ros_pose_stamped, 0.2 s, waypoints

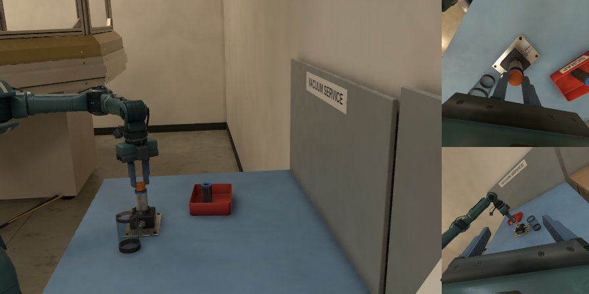R 399 -41 283, 56 83 -8, 74 -54 -40, 110. L 516 343 143, 0 0 -100, 39 92 0, 29. Base. Camera 1398 -575 596, -52 81 -27, 84 54 -3
right_pose: {position: {x: 0.3988, y: -0.0406, z: 0.2833}, orientation: {x: -0.704, y: -0.205, z: -0.521, w: 0.436}}
right_gripper: {position: 0.1100}
left_pose: {position: {x: 0.5161, y: 0.3431, z: 0.1427}, orientation: {x: -0.200, y: -0.980, z: -0.001, w: 0.001}}
left_gripper: {position: 0.0287}
base: {forward: 0.0000, left: 0.0000, turn_left: 0.000}

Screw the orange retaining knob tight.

right_pose: {position: {x: 0.3985, y: -0.0405, z: 0.2838}, orientation: {x: -0.704, y: -0.206, z: -0.522, w: 0.436}}
left_pose: {position: {x: 0.5152, y: 0.3437, z: 0.1429}, orientation: {x: -0.435, y: -0.900, z: 0.003, w: 0.002}}
left_gripper: {position: 0.0193}
